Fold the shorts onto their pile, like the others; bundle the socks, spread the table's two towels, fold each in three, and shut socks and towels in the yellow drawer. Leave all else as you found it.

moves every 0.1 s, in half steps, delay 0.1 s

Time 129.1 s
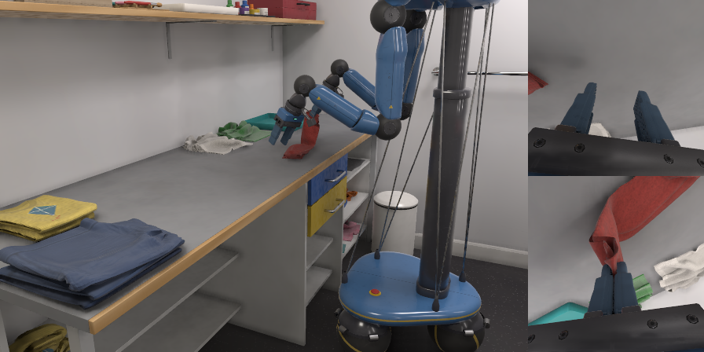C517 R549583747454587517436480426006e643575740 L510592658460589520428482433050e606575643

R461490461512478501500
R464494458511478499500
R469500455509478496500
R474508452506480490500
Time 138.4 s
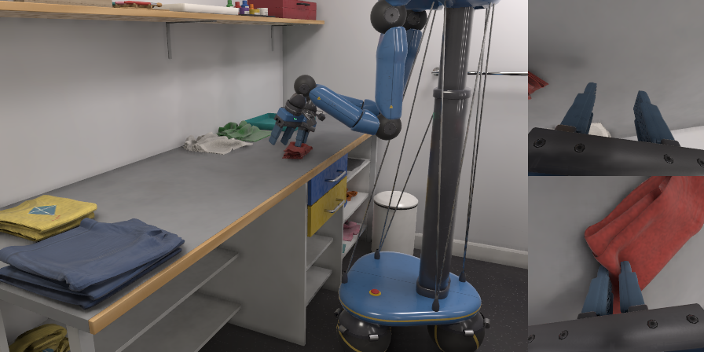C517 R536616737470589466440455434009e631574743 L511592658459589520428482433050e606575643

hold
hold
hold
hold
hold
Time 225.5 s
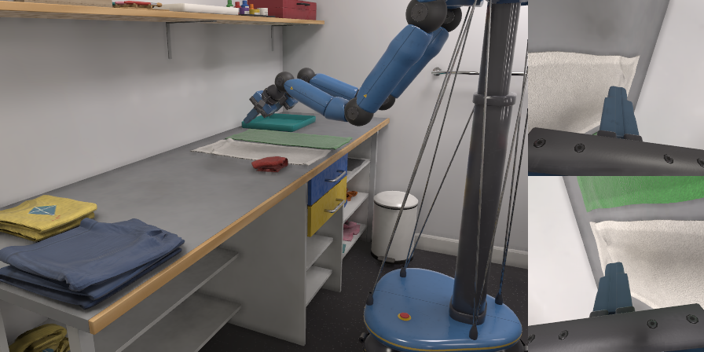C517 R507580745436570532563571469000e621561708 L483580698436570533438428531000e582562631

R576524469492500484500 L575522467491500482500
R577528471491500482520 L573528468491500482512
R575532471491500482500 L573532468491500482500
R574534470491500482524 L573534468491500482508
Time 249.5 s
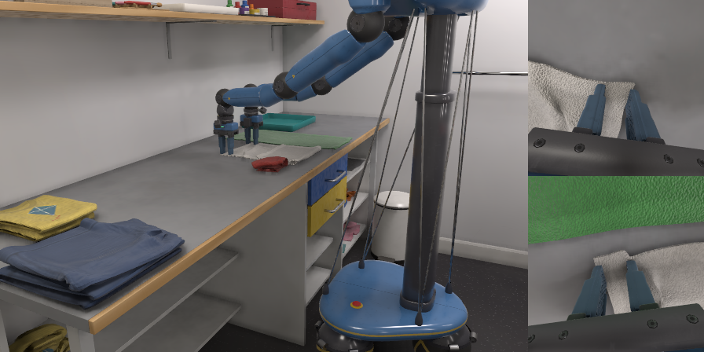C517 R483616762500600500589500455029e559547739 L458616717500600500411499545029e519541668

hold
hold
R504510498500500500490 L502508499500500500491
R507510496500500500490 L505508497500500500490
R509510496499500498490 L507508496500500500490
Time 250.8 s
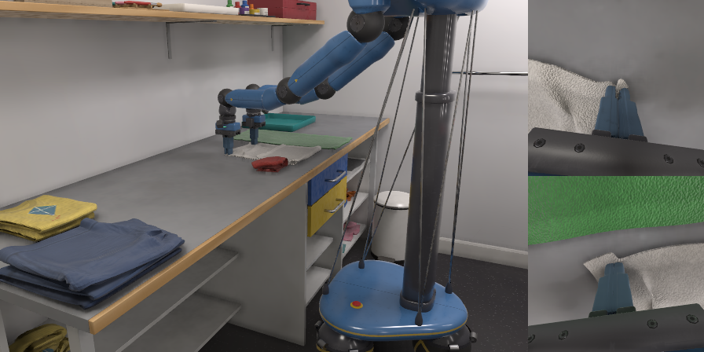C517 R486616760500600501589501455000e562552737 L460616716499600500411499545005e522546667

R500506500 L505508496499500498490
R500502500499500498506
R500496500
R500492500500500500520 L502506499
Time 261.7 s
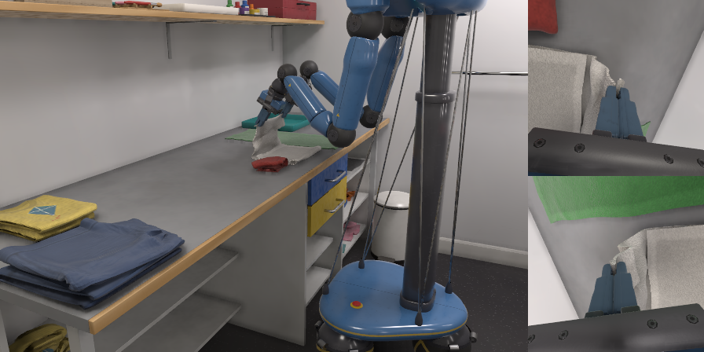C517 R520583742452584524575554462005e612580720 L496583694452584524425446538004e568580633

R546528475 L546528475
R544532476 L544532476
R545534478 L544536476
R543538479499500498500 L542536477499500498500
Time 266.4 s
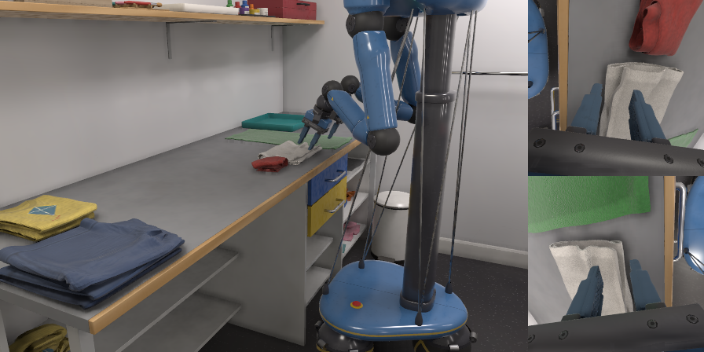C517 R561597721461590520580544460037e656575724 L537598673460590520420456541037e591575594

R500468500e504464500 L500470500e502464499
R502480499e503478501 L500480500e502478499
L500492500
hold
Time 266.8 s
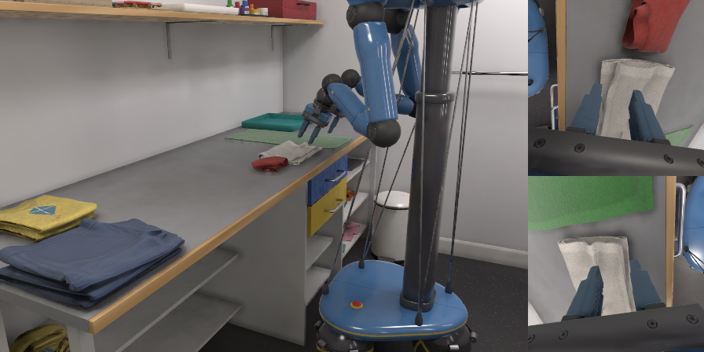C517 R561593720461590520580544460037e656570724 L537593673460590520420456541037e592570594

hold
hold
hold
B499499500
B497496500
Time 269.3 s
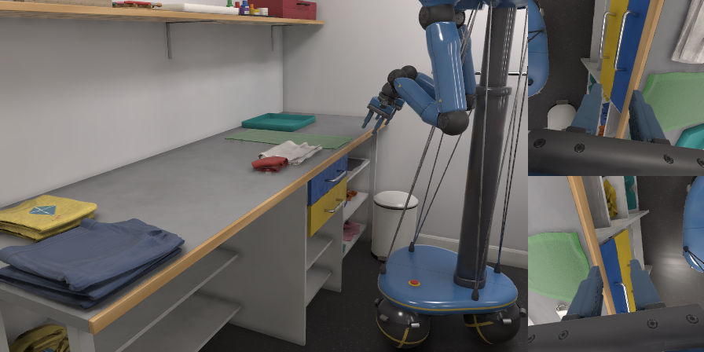C517 R632593762461590520580544459037e727570765 L607593714460590520420456541037e662570635

B492487500
R497500499500500500500 B495491500
R497500499
hold
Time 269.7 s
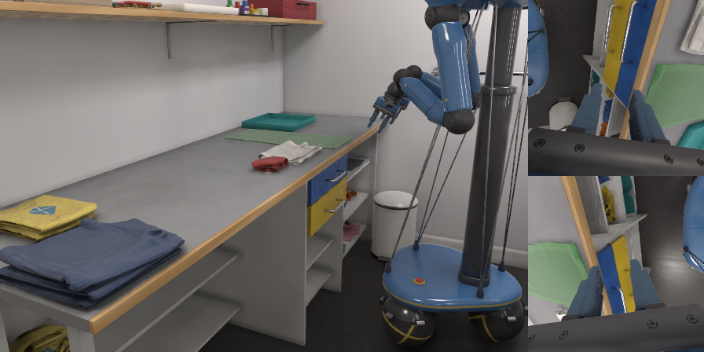C517 R636593765461590520580544459037e731570768 L612593717460590520420456541037e666570638

hold
R484502503498500496500 L485502505498500496500
R468504511496500493500 L469504513496500493500
R449510519495500489500 L453510523494500487500
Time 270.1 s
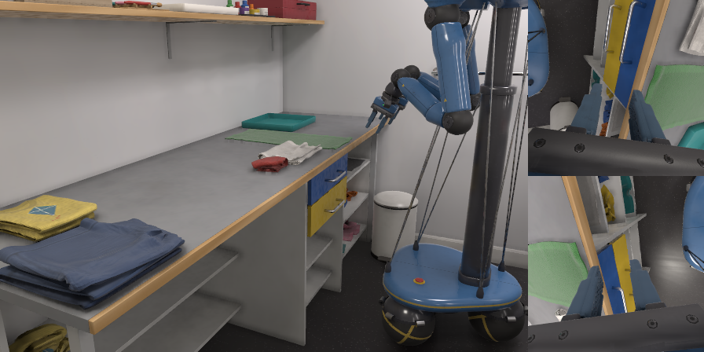C517 R632593765463591519581541459037e726572765 L608594718463591519419458541037e665572643

R435514523493500486500 L441514529492500484500
R428518526491500482500 L433516531492500484500
R431520527491500482500 L432520529492498484500
R434522528491500482500 L435522527491498482500
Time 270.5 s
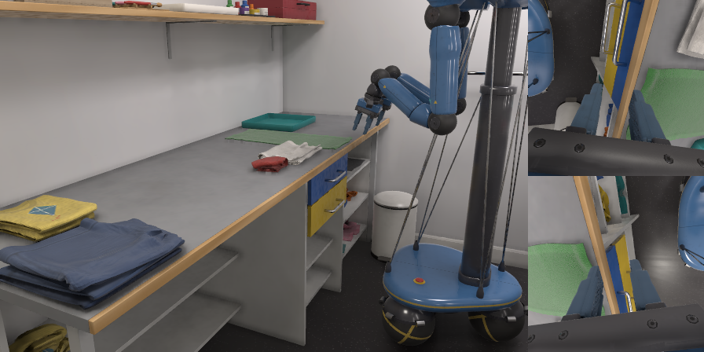C517 R618597771475596513586528457037e704575762 L594598725474596513414472543037e656575662

R436522529491498482500 L439522530491500482500
R439524530491500482500 L439524530490500480500
R441530529491500482500 L441530529490500480500
R448544526491500482500 L448542526492500484500
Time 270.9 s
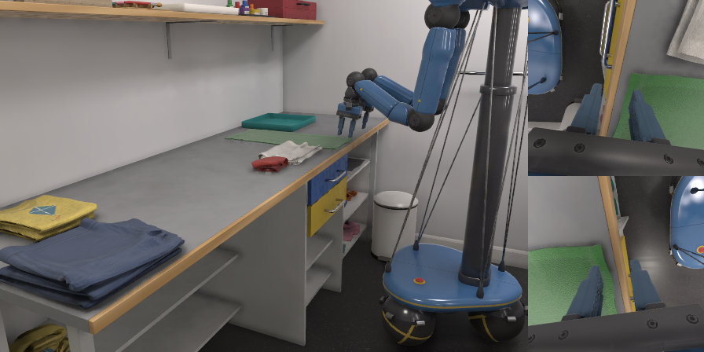C517 R604603778489599505589512456037e684574764 L580603731489599505411488545037e641574677

R459552520493500486500 L459552520494500487500
R474548511497500495500 L475548512
R489538505501500502500 L489538505501500502500
R498520501 L500520500
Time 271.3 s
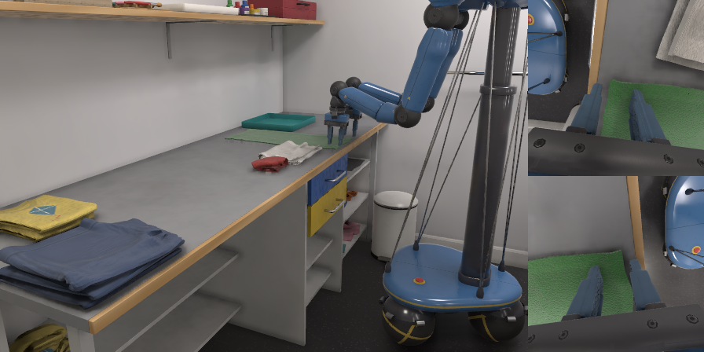C517 R597614781496600502589505455037e677572766 L574614734495600502411495545037e635572681

L502506499
R502500499501500502500
hold
hold
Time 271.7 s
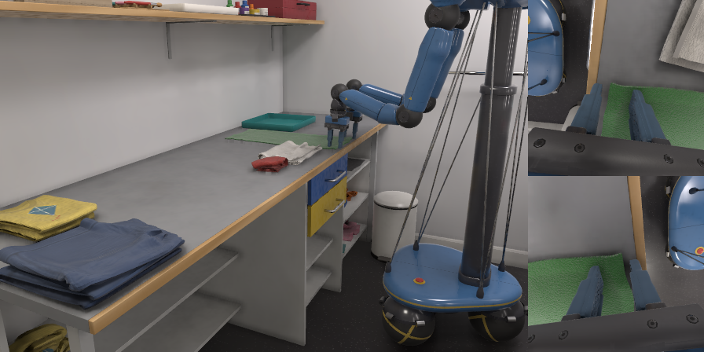C517 R597615781494600503589506455037e678572766 L574615734494600503411494545037e636572681

R500504500 L500504500
R500510500 L498510501
R500514500 L498512501
R500512500 L496512502
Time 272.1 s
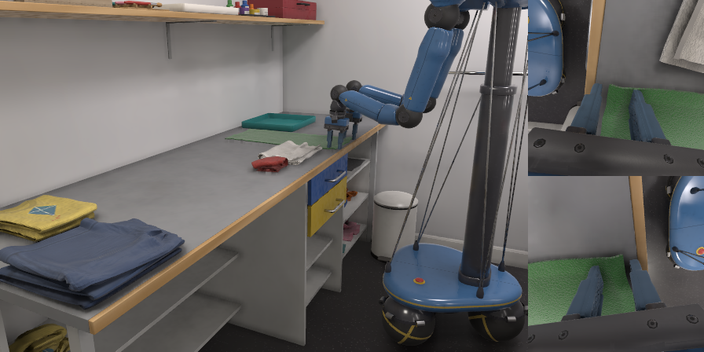C517 R597617781494600503589506455037e678572766 L574617735494600503411493545037e636572681

R500508500 L498508501
hold
hold
R497506504500500500492 L495506503500500500492
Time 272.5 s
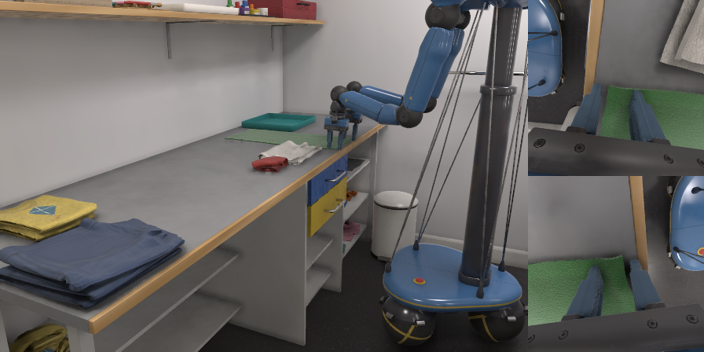C517 R597617781494600503589507455037e678572766 L574617735494600503411493545037e636572681

R494506505501500502485 L493506504501500502485
R491506504502500504500 L489506505502500504500
R487506506502500504478 L491506504502500504490
R486506507503500505500 L493506504502500504492
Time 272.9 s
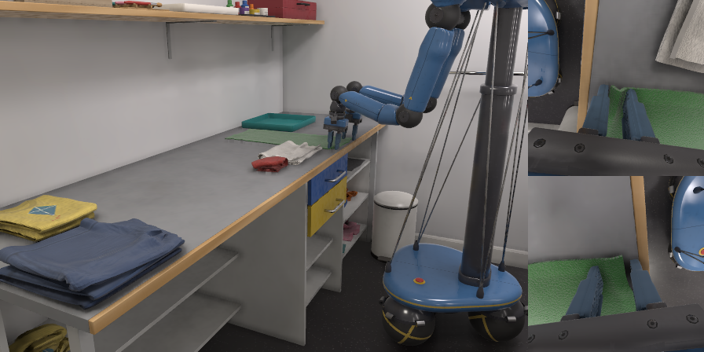C517 R596617781492600504589509455026e678572766 L572617735491600504411490545017e636572681

R490506507504500507490 L493506504503500505491
R495506503504500507492 L493506504504500507500
R493504504504500509492 L495506503504500507500
R493506504504500507492 L495506503503500505495
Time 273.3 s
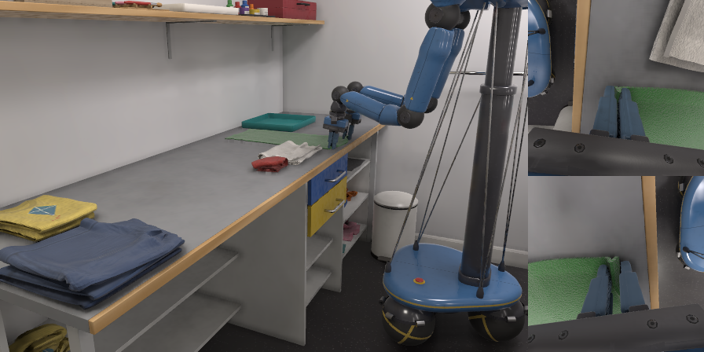C517 R595617782486599507588515456016e680573765 L571617736486599507412484544007e637573679

R495506503501500502492 L495506503
R495506503500500500492
R498506501500500500495
R498506501
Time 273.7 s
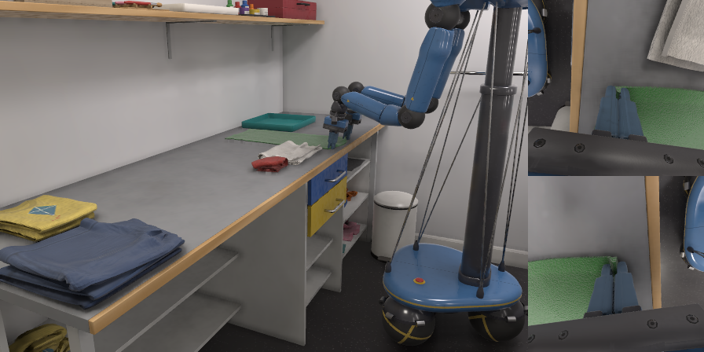C517 R594617782485599507588516456007e680573765 L571617736485599507412484544004e637573679

hold
hold
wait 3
R503492501501500502500 L504494498501500502500
R508478498502500504500 L508478494503500505500
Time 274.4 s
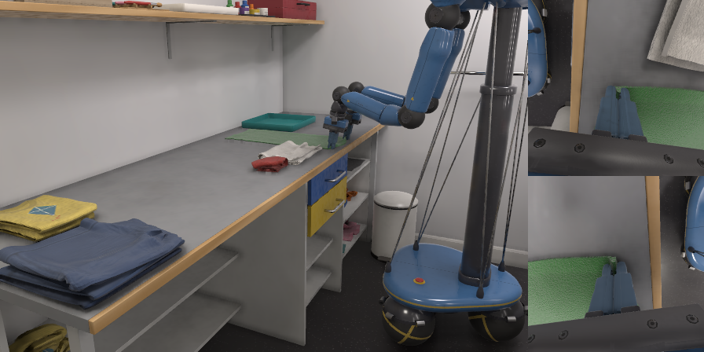C517 R594617782485599507588517456004e681573765 L571617736485599508412483544004e638573679

R516460492504500507500 L517460489504500507500
R525446488505500511500 L527446487505500511500
R532444484506500513500 L534446483506500513500
R538450481506500513500 L538450481506500513500
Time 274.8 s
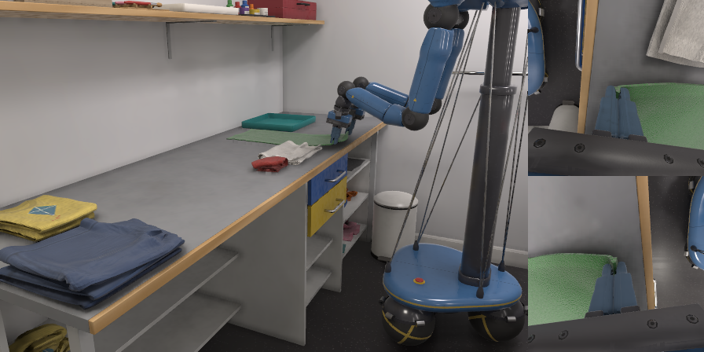C517 R597609781480597510587523456004e685574764 L574609734480597510413478544004e642574676

R539454481506500513500 L538452481506500513500
R539456481506500513500 L539456481507500514500
R542458481506500513500 L541458480507500514500
R543458479506500513500 L543458479506500513500
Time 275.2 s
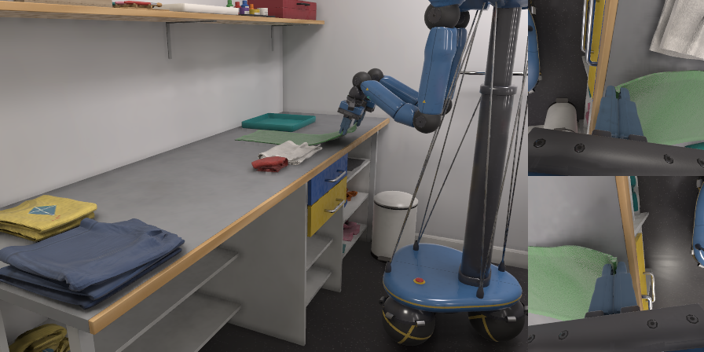C517 R607597776469594515584534458004e699575762 L584597729469594516416465542004e653575666

R543458479507500514500 L543458479506500513500
R543460479506500513500 L541460480506500513500
R536468482505500511500 L534468483505500511500
R523478488504500507500 L525480488504500507500
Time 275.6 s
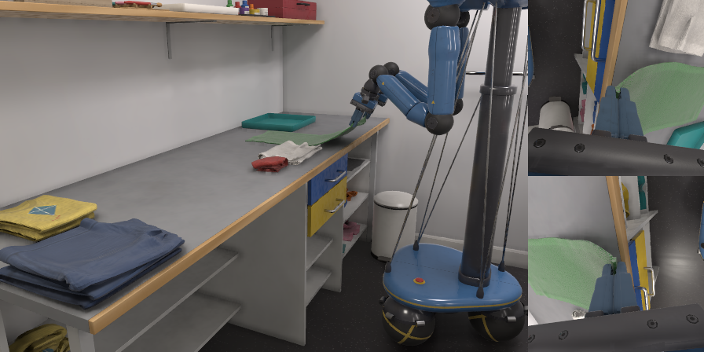C517 R617588772460590520580544460004e710575762 L593588725461590520420456540004e659575657

R511490495502500504500 L513490494
L502498499501500502500
L498500501
hold
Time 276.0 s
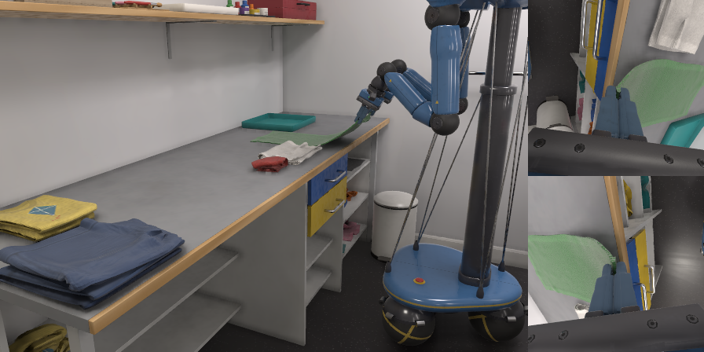C517 R619586771458588521579547460004e712575762 L595586723458588521421453540004e660574655

R502500499
hold
L502500499
L503500501
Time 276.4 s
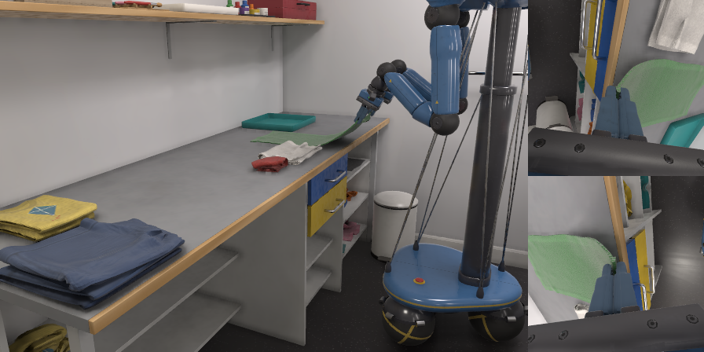C517 R619586770458589521579547460004e712575762 L595586723458588521421453540004e660574655

hold
L500498500
hold
hold
hold
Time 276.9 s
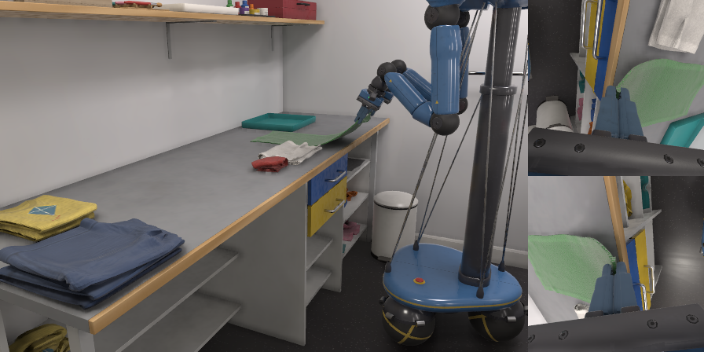C517 R619586770458589521579546460004e712575762 L595586723458588521421453540004e660574655

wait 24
R516496492503500505500 L516498492502500504500
R529496486504500507500 L529496486504500507500
R522496489503500505500 L523496488
hold
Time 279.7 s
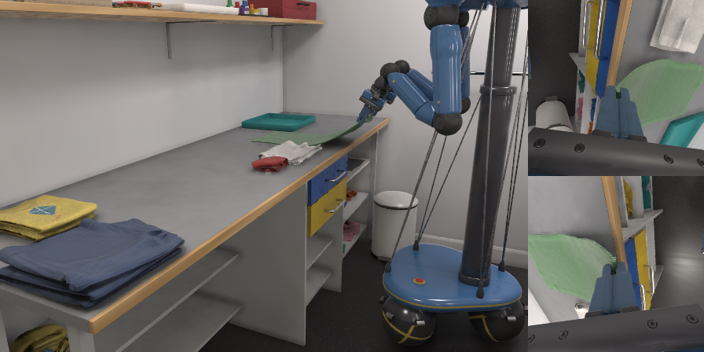C517 R622586769456587522578549461004e718574764 L599586722456587522422451539004e663573649

R500500500
L496500502
hold
L502498499501500502500
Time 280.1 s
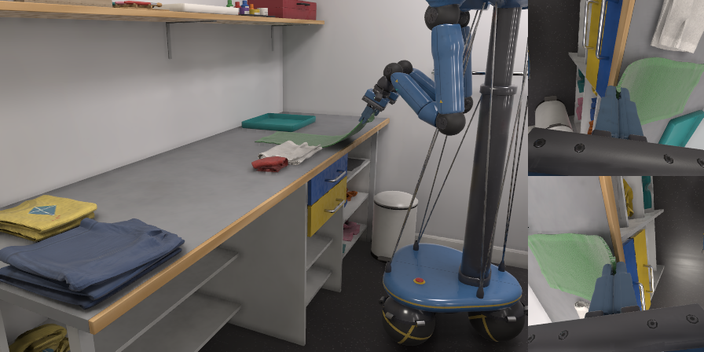C517 R623586769456587522577550461004e718574764 L599586722456587522422451539004e663573649

R504498498
R504498500
hold
L498500501
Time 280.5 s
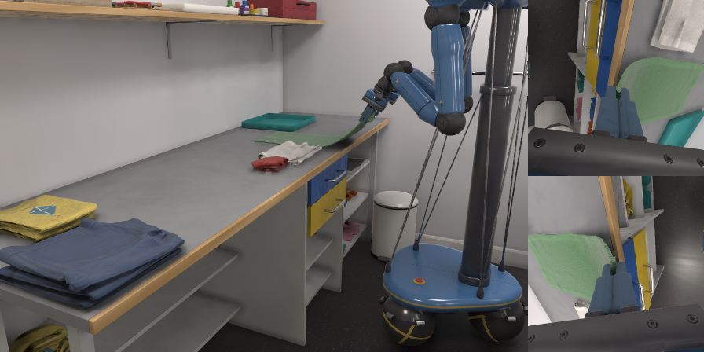C517 R623586768456587522577550461004e718574764 L600585721455587523423450539004e663573649

hold
hold
hold
hold
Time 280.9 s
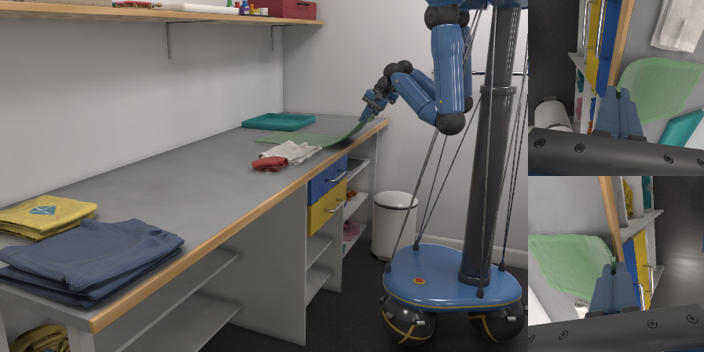C517 R623586769456587522577550461004e718574764 L599586721455587523423450539004e663573649

B503499500
B509499500
R498500501 B517500500
B525501500
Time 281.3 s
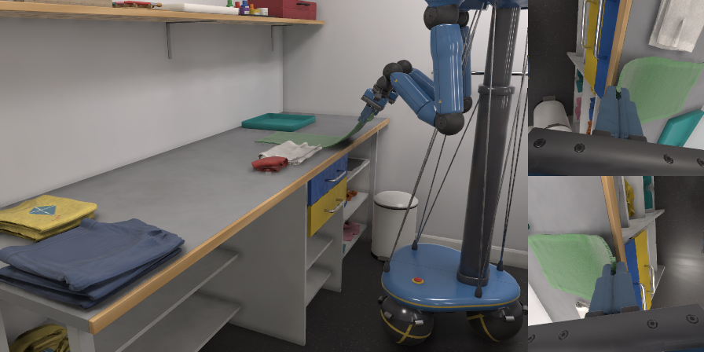C517 R621585770455587523577550461004e715574765 L597585723455586523423450539004e660573651

B531500500
B535500500
B538500500
B540500500
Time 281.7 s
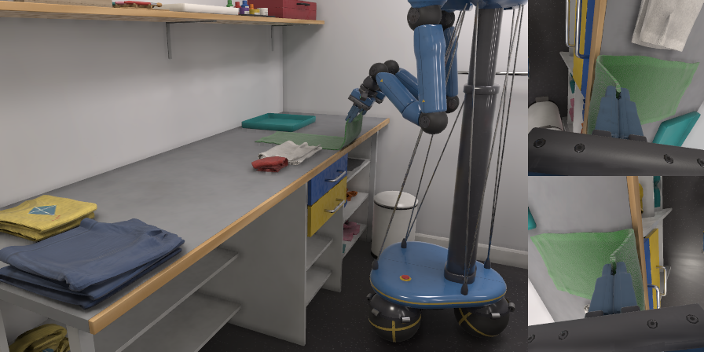C517 R606586777456587522577550461004e702574772 L583586730456587523423450539004e646573658

B540500501
B539500501
B537500500
B533500500
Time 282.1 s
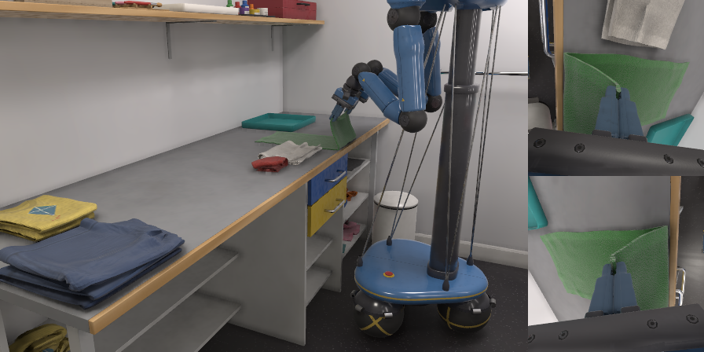C517 R590586785456587522578550461004e686574780 L567586738456587523422450539004e631573665

B528501500
B522500500
B515500500
B508500500
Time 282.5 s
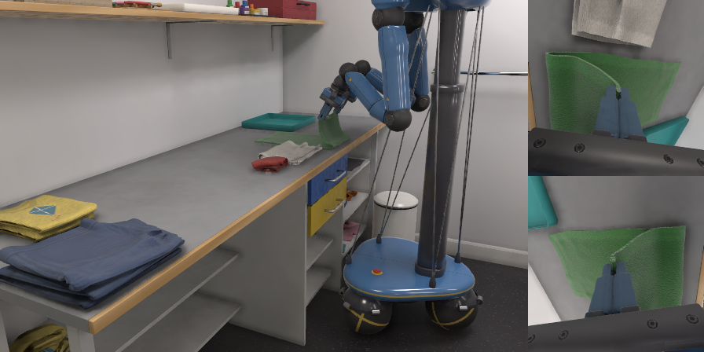C517 R581586789456587522578549461004e677574785 L558586742456587523422450539004e622573670

L504498498
hold
hold
hold
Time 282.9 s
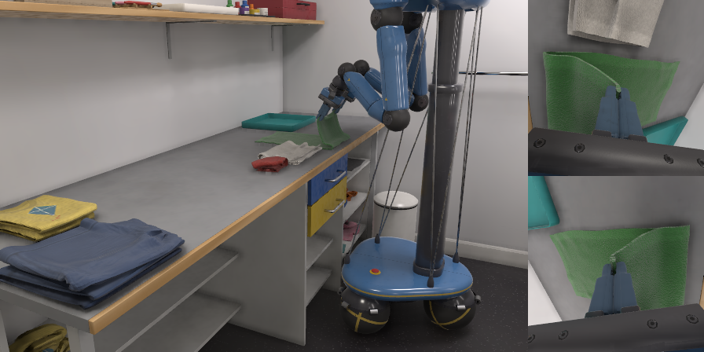C517 R581586789456587522577550461004e676574785 L558585742455587523423450539004e621573670

hold
hold
hold
hold
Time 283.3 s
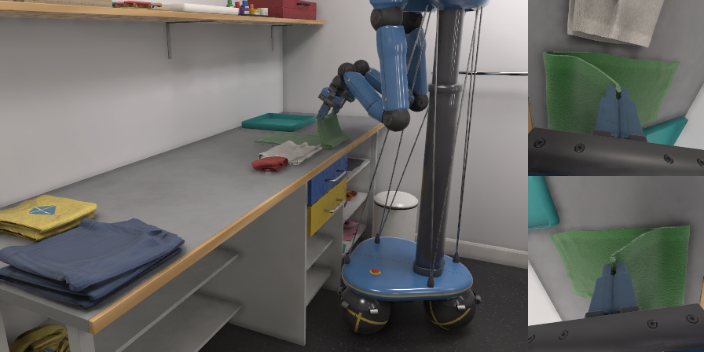C517 R581586790456587522578550461004e676574785 L557586742456587523422450539004e621573670

hold
R493506504498500496500 L493506504498500496500
R482516509496500493500 L483516511496500493500
R472526516494500487500 L472526516494500487500
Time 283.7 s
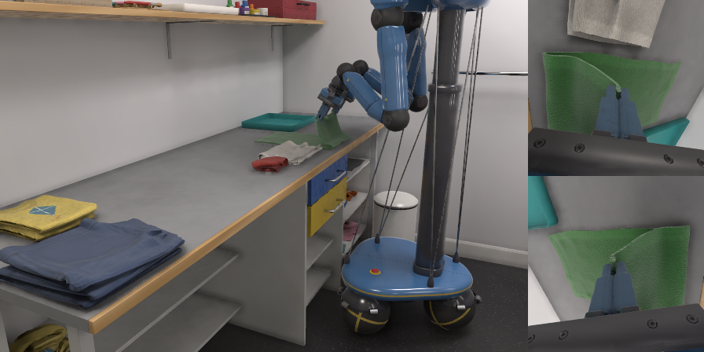C517 R579587790458588521579547460004e673574784 L556587743458588521421453539004e620574673

R466532517492500484500 L466532517491500482500
R466536517491500482500 L465536519491500482500
R467538519491500482500 L469538518491500482500
R470540517490500480500 L469540515490500480500
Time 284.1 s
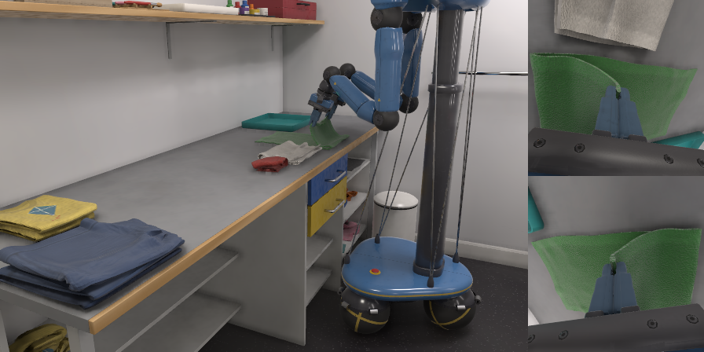C517 R572595794470594515584533458004e661575783 L548595747470594515416467542004e613575684

R471540514490500480500 L471540514490500480500
R473542513490500480500 L473542513490500480500
R473544513490500480500 L473544513490500480500
R475546512489500478500 L475546512489500478500
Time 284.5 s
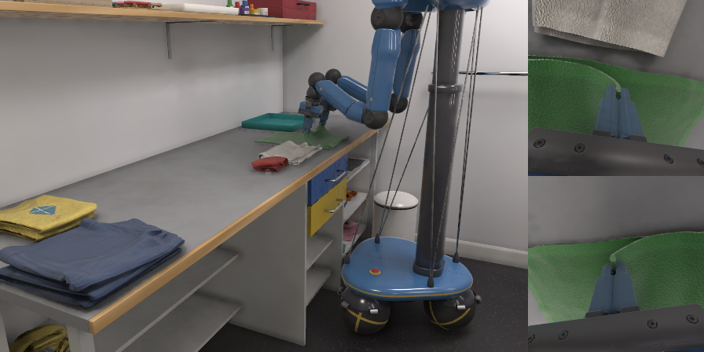C517 R566605798485599508588517456004e649575784 L542605750485599508412483544004e604575693

R478544511490500480500 L478544511490500480500
R484536508492500484500 L484536508492500484500
R489526505495500489500 L489526505495500489500
R496512502497500495500 L495512503497500495500
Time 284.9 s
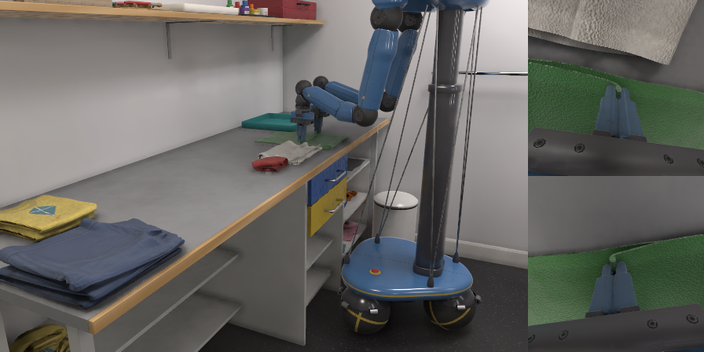C517 R562613800497600501589503455004e640573786 L538613753497600502411497545004e597573699

R500502500
L502498499
hold
R500500500499500498500 L500500500499500498500
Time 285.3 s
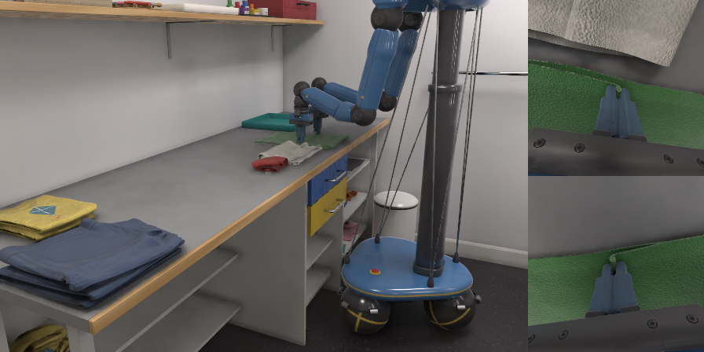C517 R562614800498600501589503455004e640573786 L538614752498600501411497545004e597573699

hold
R500500500497500495500 L499500498497500495500
R501498502493500486500 L498498496493500486500
R503498505490500480500 L498498496490500480500
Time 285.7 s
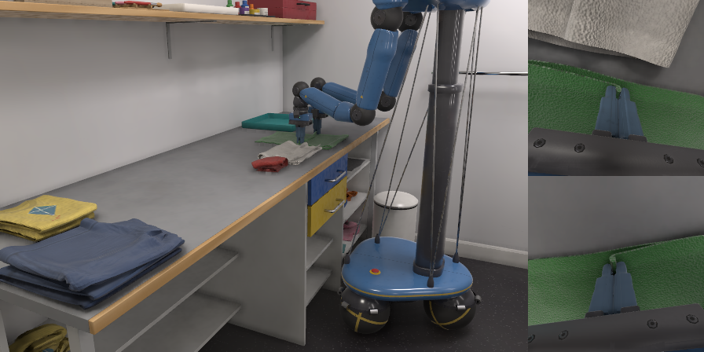C517 R562614800503600498589497455004e637572787 L538614752503600499411503545004e594573701

R501500506490500480500 L496500497491500482500
R500502504494500487500 L496502497494500487500
hold
hold
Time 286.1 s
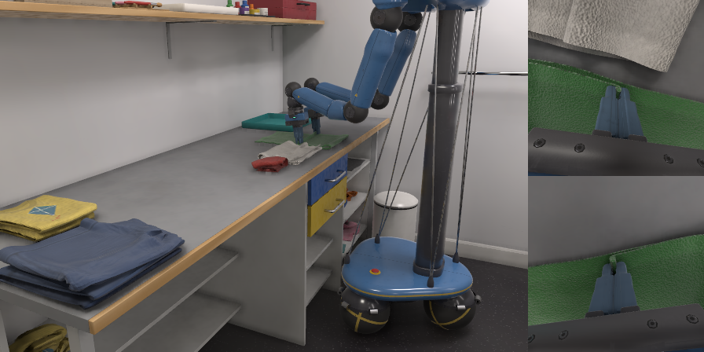C517 R562614801512599494589486456004e632571788 L537614752512599494411514544004e590571704

R502498499
hold
R500500500500500500510 L500500500500500500510
R498500501500500500505 L498502501501500502505
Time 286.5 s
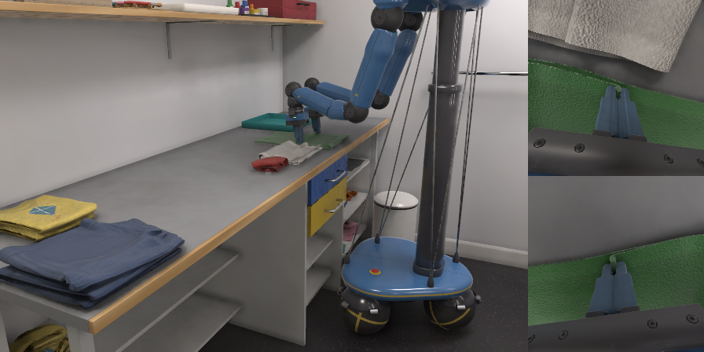C517 R562614801511599494589487456004e632571788 L538614752512599494411513544004e590571704

R496502502502500504524 L496502502502500504524
R496502500503500505500 L497502504503500505500
R493502499504500507527 L496502506504500507520
R481502498505500511500 L492504515505500511500
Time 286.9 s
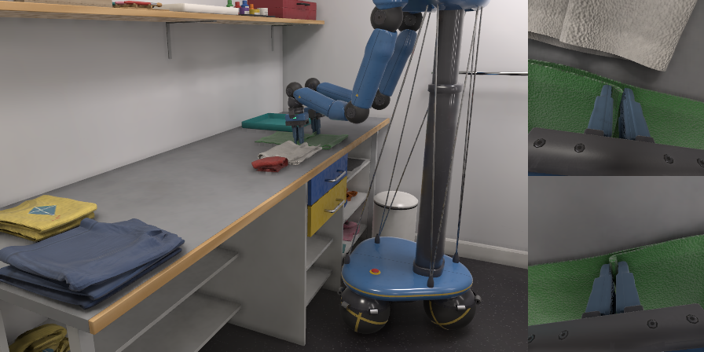C517 R561614801508600496589491455020e633571788 L537614753508600497411508545025e591572703

R472504494506500513500 L488504526506500513500
R462504490506500513500 L484502535506500513500
R454502489506500513500 L478500542506500513500
R453498494505500511500 L474498542505500511500
